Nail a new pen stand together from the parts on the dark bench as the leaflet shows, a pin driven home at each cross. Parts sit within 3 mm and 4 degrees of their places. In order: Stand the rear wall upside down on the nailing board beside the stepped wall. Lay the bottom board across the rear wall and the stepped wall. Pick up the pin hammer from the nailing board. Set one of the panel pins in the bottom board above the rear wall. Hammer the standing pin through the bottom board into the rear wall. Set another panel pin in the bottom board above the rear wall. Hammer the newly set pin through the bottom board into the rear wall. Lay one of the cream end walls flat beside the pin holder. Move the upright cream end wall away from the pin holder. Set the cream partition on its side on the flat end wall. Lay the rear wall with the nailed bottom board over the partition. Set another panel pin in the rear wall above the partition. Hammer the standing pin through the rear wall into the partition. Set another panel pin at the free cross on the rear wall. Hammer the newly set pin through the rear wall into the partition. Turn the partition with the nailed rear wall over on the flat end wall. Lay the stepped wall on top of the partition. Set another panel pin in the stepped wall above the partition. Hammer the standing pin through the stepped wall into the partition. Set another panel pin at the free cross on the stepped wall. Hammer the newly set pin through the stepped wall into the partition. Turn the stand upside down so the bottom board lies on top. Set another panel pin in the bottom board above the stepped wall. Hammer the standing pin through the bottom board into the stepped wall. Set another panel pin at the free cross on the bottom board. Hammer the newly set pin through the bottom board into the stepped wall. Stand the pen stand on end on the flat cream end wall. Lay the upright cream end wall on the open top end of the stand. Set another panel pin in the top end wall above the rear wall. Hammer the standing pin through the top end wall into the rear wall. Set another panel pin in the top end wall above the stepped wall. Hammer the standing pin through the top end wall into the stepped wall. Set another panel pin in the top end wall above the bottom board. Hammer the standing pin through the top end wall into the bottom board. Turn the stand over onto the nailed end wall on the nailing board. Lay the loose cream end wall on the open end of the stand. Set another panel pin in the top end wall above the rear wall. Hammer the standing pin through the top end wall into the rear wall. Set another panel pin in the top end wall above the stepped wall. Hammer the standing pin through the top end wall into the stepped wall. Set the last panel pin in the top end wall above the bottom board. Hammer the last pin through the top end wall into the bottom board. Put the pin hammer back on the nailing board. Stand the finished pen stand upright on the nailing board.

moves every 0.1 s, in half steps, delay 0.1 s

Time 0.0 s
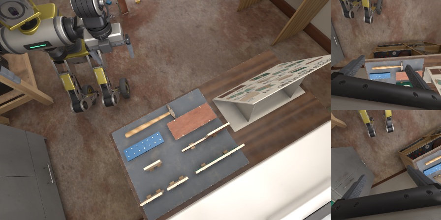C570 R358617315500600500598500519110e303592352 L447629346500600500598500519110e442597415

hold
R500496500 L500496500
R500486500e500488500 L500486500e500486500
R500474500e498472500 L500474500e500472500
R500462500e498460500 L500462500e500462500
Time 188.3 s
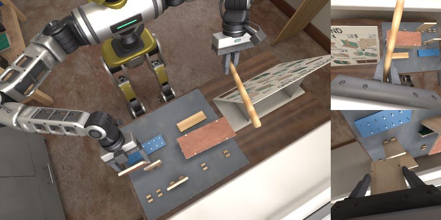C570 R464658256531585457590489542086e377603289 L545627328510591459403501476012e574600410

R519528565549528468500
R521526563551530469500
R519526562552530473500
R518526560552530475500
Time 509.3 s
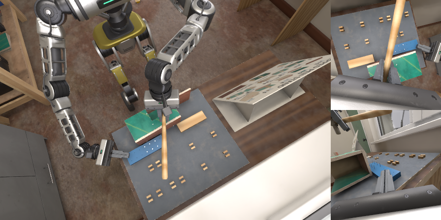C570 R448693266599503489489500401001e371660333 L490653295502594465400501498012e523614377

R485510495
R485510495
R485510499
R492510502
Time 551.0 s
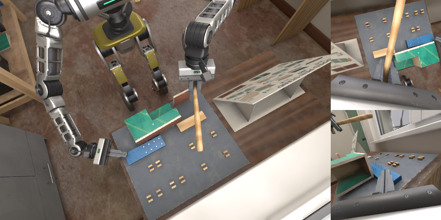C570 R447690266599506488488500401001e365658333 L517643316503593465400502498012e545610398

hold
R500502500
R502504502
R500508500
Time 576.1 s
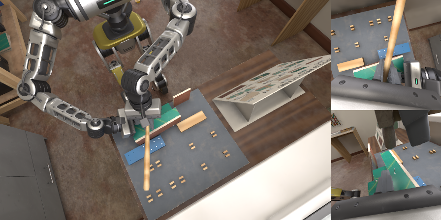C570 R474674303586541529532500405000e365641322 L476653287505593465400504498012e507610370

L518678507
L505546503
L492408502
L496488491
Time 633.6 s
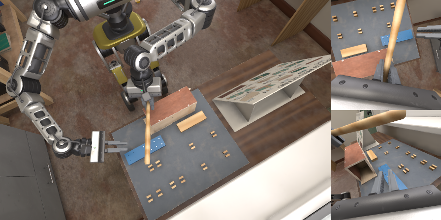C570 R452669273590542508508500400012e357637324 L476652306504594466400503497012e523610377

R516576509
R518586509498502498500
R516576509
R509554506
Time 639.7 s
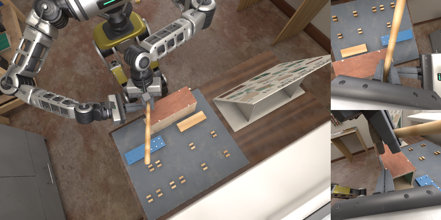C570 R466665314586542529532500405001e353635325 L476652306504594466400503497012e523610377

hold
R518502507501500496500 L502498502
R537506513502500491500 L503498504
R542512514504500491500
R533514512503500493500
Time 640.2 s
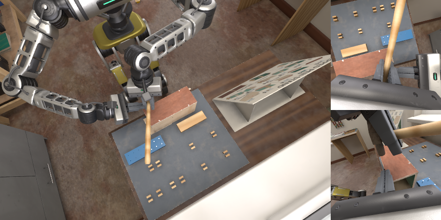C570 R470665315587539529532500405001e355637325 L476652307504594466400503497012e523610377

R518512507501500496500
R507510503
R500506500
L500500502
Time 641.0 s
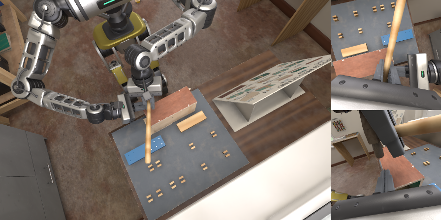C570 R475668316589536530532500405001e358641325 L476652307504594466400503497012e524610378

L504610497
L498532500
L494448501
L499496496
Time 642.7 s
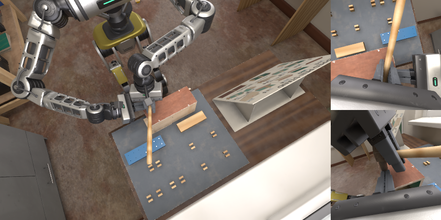C570 R475668316589536530532500405001e358641325 L476662307504594466400503497012e524615378

hold
L500486500
L500464500
L498448500
L498452502
L498470500
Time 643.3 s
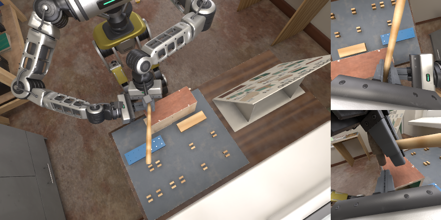C570 R475668316589535530532500405001e358641325 L476656307504594466400503497012e524612377

L500488500
hold
hold
L505570497
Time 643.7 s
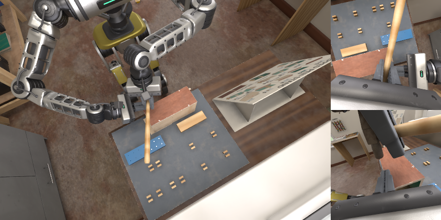C570 R475668316589535530532500405001e358641325 L476652307504594466400503497012e523610377

L507618496
L502532500500500498500
L496440501
L499494496
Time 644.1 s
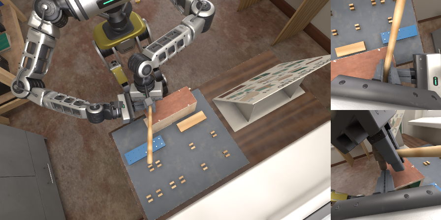C570 R475668316589535529532500405001e358641325 L476660307504594466400503497012e524615377

L506580501
L504528499e505504503
L498440500500500500500e500460500
L499494494
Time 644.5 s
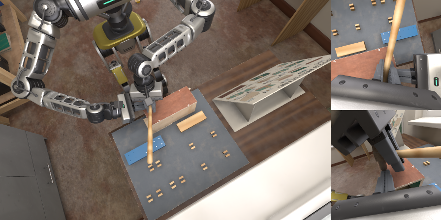C570 R475668316589535529532500405001e358641325 L476660307504594466400504497012e524614377

L506578501
L504528501
L496432501
L495436495
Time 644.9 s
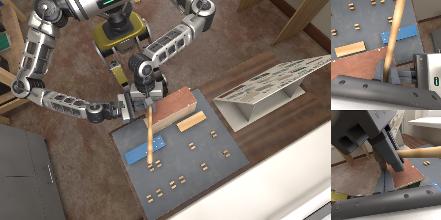C570 R475667316589535529532500405001e358641325 L476660307504594466400503498012e524614378

L498492500
L502542500
L504546499
L502534500
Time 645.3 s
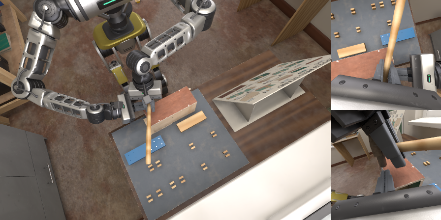C570 R475667316589535530532500405001e358641325 L476660307504594465400503498012e524612377

L500520500
L500510500
hold
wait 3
L500488500
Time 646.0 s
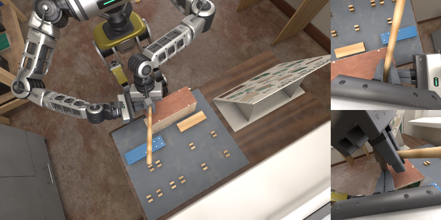C570 R475668316589535530532500405001e358641325 L476662307504594466400503498012e524615378

L498466500
L498448500
L498450502
L498470500
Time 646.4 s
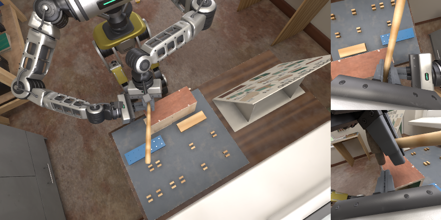C570 R475667316589535530532500405001e358641325 L476655307504594465400503498012e524612378

hold
hold
hold
R500500500500500500500
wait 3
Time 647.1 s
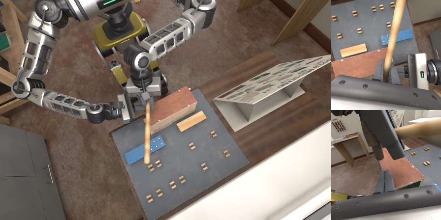C570 R475667316589535530532500405001e358641325 L475653307504594465400503498012e523610377

R500500500500500500512
hold
hold
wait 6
R500498500500500502500
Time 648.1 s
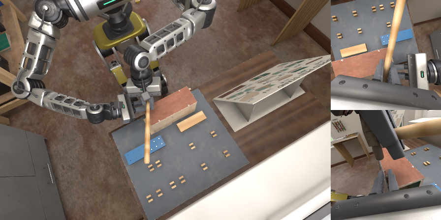C570 R475667316589535530532500405013e358641325 L476653307504594465400503498012e523610377

R493496497499500504500
R482496493496500511500
R471500489497500513487 L500498500
R471500486
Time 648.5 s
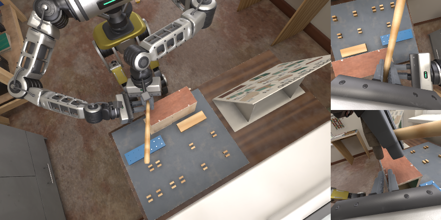C570 R472667315587540529532500405010e357639324 L476653307504594465400503498012e523610377

R477506488498500502500
R489512494
R496514499
hold
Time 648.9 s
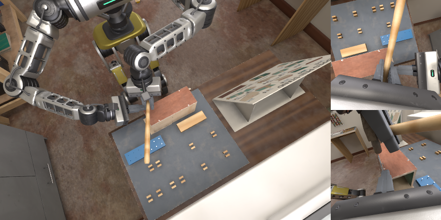C570 R468668313586542529532499405000e355637325 L476653307504594465400503498012e523610377

R500512500
hold
hold
L502568500
L504614499
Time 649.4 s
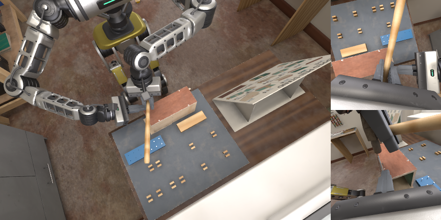C570 R468668313587541528532499405000e355638325 L476653307504594465400503498012e523610377

L500528500
L496438501
L499492494
L504578501
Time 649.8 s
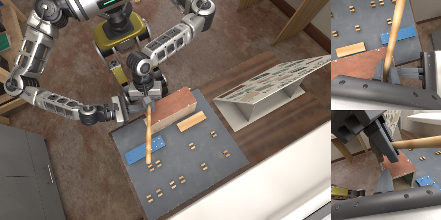C570 R469668313587541528531499405000e355638325 L475658307504594465400503498012e523612377

L502522502
L498428500
L501492494
L504592501
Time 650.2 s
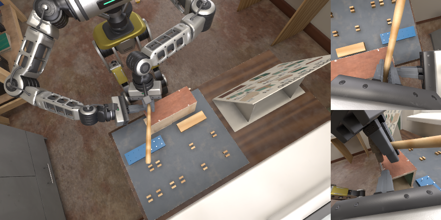C570 R469668313587541528531499405000e355638325 L475657307504594465400503498012e523612377

L502528502
L498422500
L500490492496500499500
L504600501
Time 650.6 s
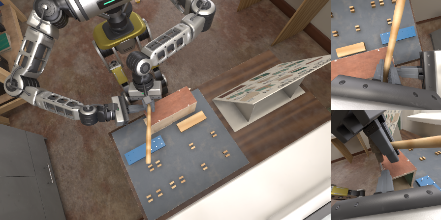C570 R469668313587541528531499405000e355638325 L475657307504594465400503498012e523612377

L502536502
L496408503
L494394493
L494446501
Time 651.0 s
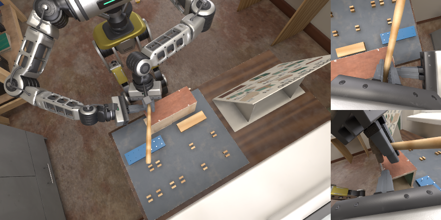C570 R469668313587541528531499405000e355638325 L475656307504594465400504497012e523612377

L500494500
hold
L500498500
hold
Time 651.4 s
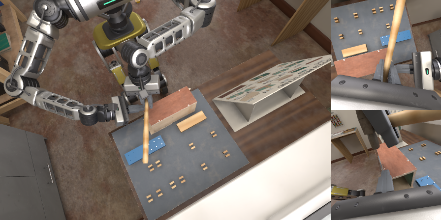C570 R468668313587541529532499405000e355638325 L475649307504594465400504498012e523608377

L500494500
L500486498500500498500
L500484498
hold
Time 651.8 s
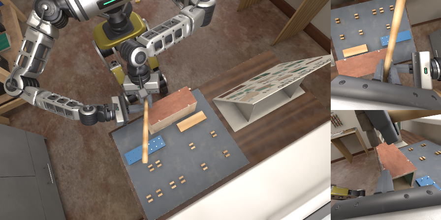C570 R468668313587541529532499405000e355638325 L475648307505594465400504498012e522607377

L504556499
L510664500
L508628500
L498440500
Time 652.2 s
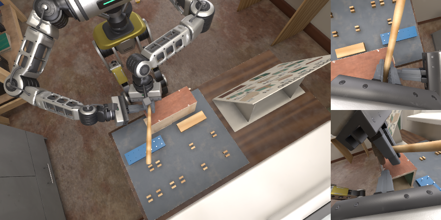C570 R468668313587541528532499405000e355638325 L476665307504594465400504498012e523615377

L497428496
L502562500
L507602503
L498442498
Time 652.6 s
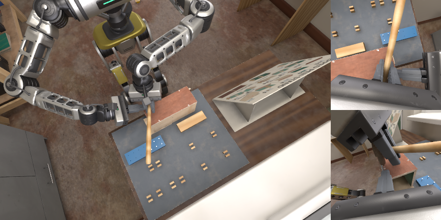C570 R468668314587541528532499405000e355638325 L475665307505594465400504498012e523615377

L497426496
L502560500
L508600500
L500440498
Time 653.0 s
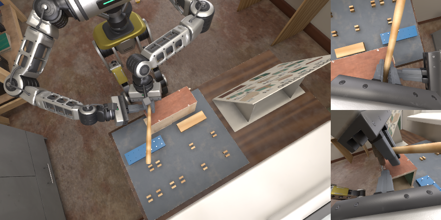C570 R468668314587541528532499405000e355638325 L475666307505594465400504498012e523615377

L497424496
L502560500
L506600501
L498440498
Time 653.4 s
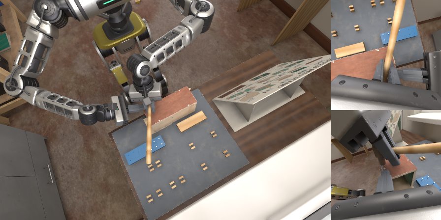C570 R468668314587541528532499405000e355638325 L476666307505594466400504498012e523615377

L491364496
L490396500
L498472500
hold
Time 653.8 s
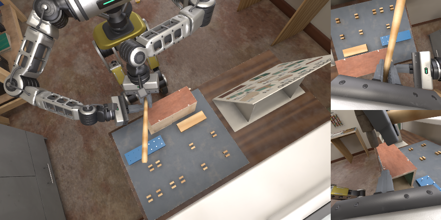C570 R468668313587541528532499405000e355638325 L474648307505594465400505498012e522608377

hold
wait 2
L500498498
hold
L500498498
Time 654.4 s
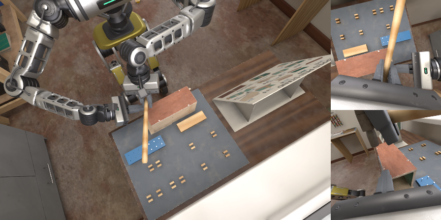C570 R468668313587541529532499405000e355638325 L475648307505594465400504498012e522608377

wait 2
L502504500
L502508500498500498500
hold
L502522500500500500500
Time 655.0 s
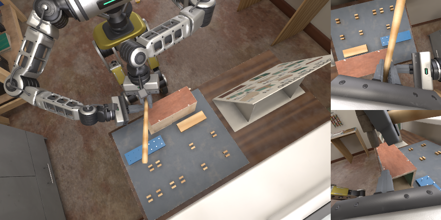C570 R468668313587541529532499405000e355638325 L475649307505593464400505498012e522608377

L508614498
L512682500
L504546501
L494408501
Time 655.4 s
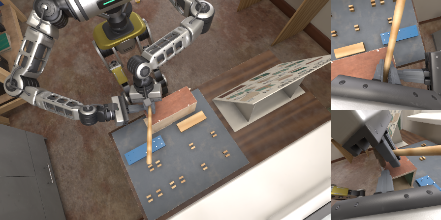C570 R468668313587541528531499405000e355638325 L476667306505593464400504498012e523617378

L500488490
L507618503
L504540501
R500504498500500500500 L501502496
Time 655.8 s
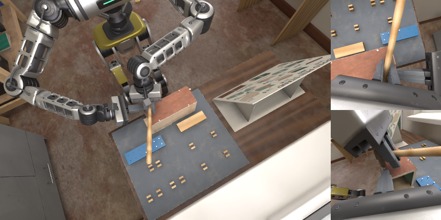C570 R468668314587541528532499405000e355638325 L476666307505593465400505498012e523617377

hold
hold
hold
hold
L496484501
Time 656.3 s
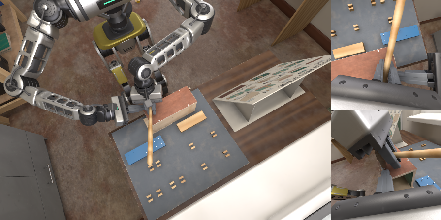C570 R468668313587541528531499405000e354638325 L476666306506593465400505498012e523617378

L494464501
L494440499498500502500
L492432500
L494438501500500502500
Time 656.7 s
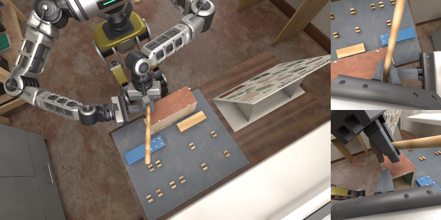C570 R468668313587541528531499405000e354638325 L475658307504593464400504498012e523614377

L496456501
L498478500
L500512500
L508616498
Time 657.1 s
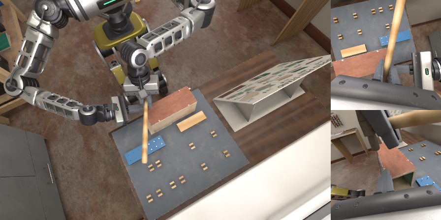C570 R468668313587541528531499405000e354638325 L474650307504593464400503498012e522609377

L512686500
L504548501
R500502498500500500500 L499502496
hold
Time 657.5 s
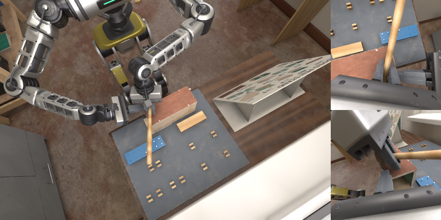C570 R468668313587541528532499405000e354638325 L475667307504593465400503497012e523617378

hold
hold
hold
L498484498
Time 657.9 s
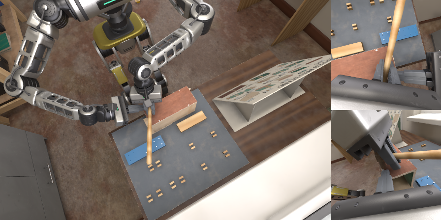C570 R468668313587540529531499405000e354638325 L475667307504593465400504498012e523618378

L496464499
L496438499
L496430501
L498438500500500502500
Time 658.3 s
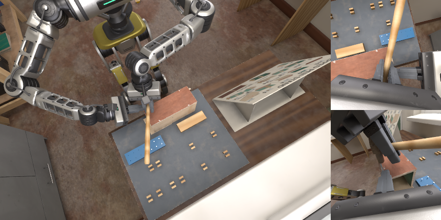C570 R468667313587540529531499405000e354638325 L474658306504593464400503498012e523614377

L498456500
L500476500
L500510500
L508618500
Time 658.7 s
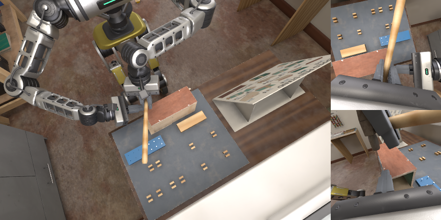C570 R468667313587540529531499405000e354638325 L474650306503593464400503498012e523609377

L513688502
L504548501
L499502496
hold
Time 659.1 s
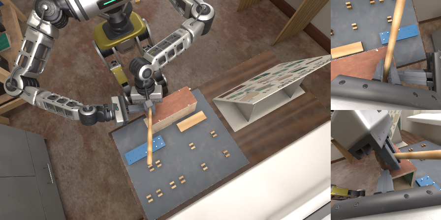C570 R468668313587540528531499405000e354638325 L475667307503594465400503498012e524618378

hold
hold
hold
L498484498
L496462499
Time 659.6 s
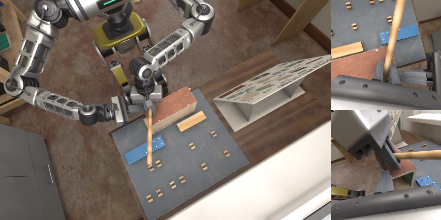C570 R468668313587540528531499405000e354638325 L475667307503594465400503498012e524618378

L494438499
L494430501
L496438501
L498456500498500502500
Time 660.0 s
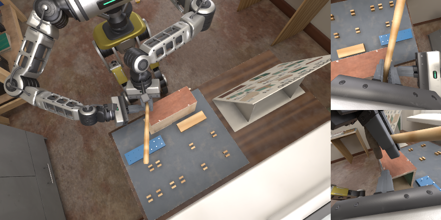C570 R468668313587540529531499405000e354638325 L474654307503593464400503498012e523612377

L500476500
L502510500500500500500
L508616498
L510688500
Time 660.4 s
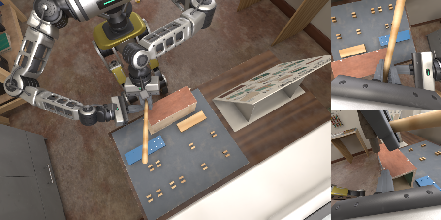C570 R468668313587540528531499405000e354638325 L474654306503593464400502498012e523610377

L504548501
L494394501
L494392491
L495470503
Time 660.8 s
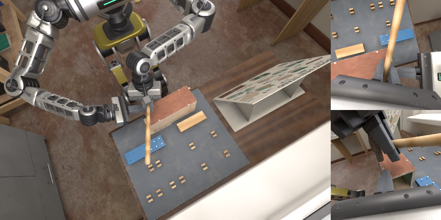C570 R468668313587540529531499405000e354638325 L474654306503593463400502498012e524614377

R500502500 L502548500
L503566495
L502556498
L500540500
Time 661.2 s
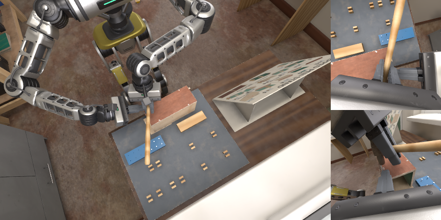C570 R468667313587540529531499405000e354638325 L474663306503593464400502498012e523615377

L500528500
L500520500
hold
hold
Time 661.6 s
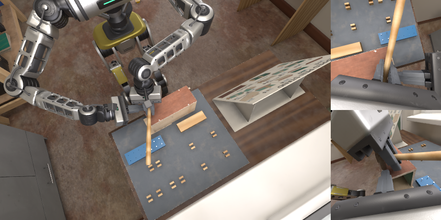C570 R468668313587541528531499405000e354638325 L474667306503593464400502498012e523618377

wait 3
L500492500
L498470502
L498438502498500500500
L496422503
